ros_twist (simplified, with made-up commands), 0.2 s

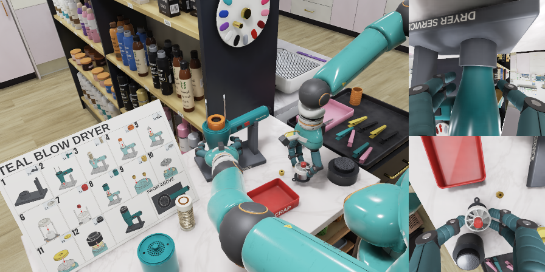R 319 -334 63, 1 0 -100, 75 -66 1, 38, tips 0 -27 145, 12 28 146, -12 28 146. L 571 -312 85, 50 -80 -34, 85 53 0, 74, tips 0 46 145, 12 -45 146, -12 -46 147. Base. Camera 197 410 735, 40 -69 -60, -89 -45 -8

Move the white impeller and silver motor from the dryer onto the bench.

right_twist: {linear: {x: -0.002, y: -0.004, z: -0.073}, angular: {x: 0.00, y: 0.00, z: 0.00}}
right_gripper: {position: 0.023}
right_thumb: {thumb_x: 0.000, thumb_y: 0.000, thumb_z: 0.000}
right_index: {index_x: 0.000, index_y: 0.000, index_z: 0.000}
right_middle: {middle_x: 0.000, middle_y: 0.000, middle_z: 0.000}
left_twist: {linear: {x: 0.000, y: 0.000, z: 0.000}, angular: {x: 0.00, y: 0.00, z: 0.00}}
left_gripper: {position: 0.074}
left_thumb: {thumb_x: 0.000, thumb_y: 0.000, thumb_z: 0.000}
left_index: {index_x: 0.000, index_y: 0.000, index_z: 0.000}
left_middle: {middle_x: 0.000, middle_y: 0.000, middle_z: 0.000}
cmd_vel: {linear: {x: 0.000, y: 0.000}, angular: {z: 0.00}}
